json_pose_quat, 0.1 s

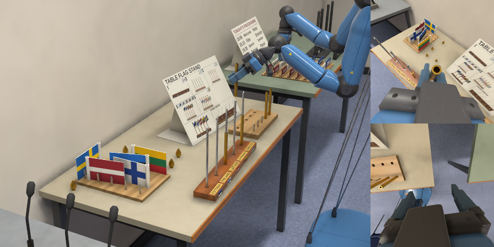R 518 -373 1033, 0 0 -100, 0 -100 0, 94. L 553 357 1137, 69 38 -61, 48 -88 0, 17. Base. Camera -108 2367 1865, 36 -84 -40, -92 -39 -1
{"right": {"position": [0.518, -0.373, 1.033], "rotation": [0.001, 1.000, 0.000, 0.001], "gripper": 0.094}, "left": {"position": [0.553, 0.357, 1.137], "rotation": [0.108, -0.870, -0.225, -0.426], "gripper": 0.017}, "base": [0.000, 0.000, 0.000]}

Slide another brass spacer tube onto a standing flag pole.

{"right": {"position": [0.519, -0.373, 1.033]}, "left": {"position": [0.554, 0.358, 1.133], "gripper": 0.000}}
